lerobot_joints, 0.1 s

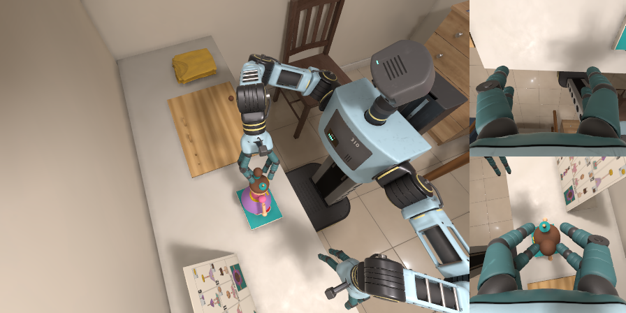R joints 109 24 -71 81 -66 84 -103, 480 30 335, 11 57 -82, 98 -20 -1, 36, tips 19 -26 131, 19 26 131, -19 21 130, -19 -21 129. L joints 123 80 -95 113 -73 113 -54, 377 362 211, 0 0 -100, 0 -100 0, 112, tips 19 66 131, 19 -66 131, -19 -66 131, -19 66 131. Torso joints 580. Base. Camera 635 244 945, -16 -43 -89, -92 39 -2
{"right_j1.pos": 109.3, "right_j2.pos": 23.8, "right_j3.pos": -70.8, "right_j4.pos": 81.1, "right_j5.pos": -66.2, "right_j6.pos": 84.1, "right_j7.pos": -102.7, "right_grip.pos": 32, "right_thumb_x.pos": 18.6, "right_thumb_y.pos": -26.4, "right_thumb_z.pos": 131.3, "right_index_x.pos": 18.6, "right_index_y.pos": 26.0, "right_index_z.pos": 131.3, "right_middle_x.pos": -18.6, "right_middle_y.pos": 21.1, "right_middle_z.pos": 129.7, "right_ring_x.pos": -18.6, "right_ring_y.pos": -20.9, "right_ring_z.pos": 129.4, "left_j1.pos": 123.0, "left_j2.pos": 80.2, "left_j3.pos": -95.1, "left_j4.pos": 113.0, "left_j5.pos": -73.4, "left_j6.pos": 112.8, "left_j7.pos": -54.1, "left_grip.pos": 100, "left_thumb_x.pos": 18.6, "left_thumb_y.pos": 66.1, "left_thumb_z.pos": 131.0, "left_index_x.pos": 18.6, "left_index_y.pos": -66.1, "left_index_z.pos": 131.0, "left_middle_x.pos": -18.6, "left_middle_y.pos": -66.1, "left_middle_z.pos": 131.0, "left_ring_x.pos": -18.6, "left_ring_y.pos": 66.1, "left_ring_z.pos": 131.0, "t1.pos": 580.5, "forward.pos": 0.0, "left.pos": 0.0, "turn_left.pos": 0.0}

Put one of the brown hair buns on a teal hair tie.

{"right_j1.pos": 109.3, "right_j2.pos": 23.8, "right_j3.pos": -70.8, "right_j4.pos": 81.0, "right_j5.pos": -66.2, "right_j6.pos": 84.1, "right_j7.pos": -102.7, "right_grip.pos": 34, "right_thumb_x.pos": 18.6, "right_thumb_y.pos": -27.0, "right_thumb_z.pos": 131.2, "right_index_x.pos": 18.6, "right_index_y.pos": 27.1, "right_index_z.pos": 131.2, "right_middle_x.pos": -18.6, "right_middle_y.pos": 24.1, "right_middle_z.pos": 129.7, "right_ring_x.pos": -18.6, "right_ring_y.pos": -23.4, "right_ring_z.pos": 129.7, "left_j1.pos": 123.0, "left_j2.pos": 80.2, "left_j3.pos": -95.1, "left_j4.pos": 113.0, "left_j5.pos": -73.4, "left_j6.pos": 112.7, "left_j7.pos": -54.2, "left_grip.pos": 100, "left_thumb_x.pos": 18.6, "left_thumb_y.pos": 66.1, "left_thumb_z.pos": 131.0, "left_index_x.pos": 18.6, "left_index_y.pos": -66.1, "left_index_z.pos": 131.0, "left_middle_x.pos": -18.6, "left_middle_y.pos": -66.1, "left_middle_z.pos": 131.0, "left_ring_x.pos": -18.6, "left_ring_y.pos": 66.1, "left_ring_z.pos": 131.0, "t1.pos": 580.5, "forward.pos": -0.1, "left.pos": -0.1, "turn_left.pos": 0.0}
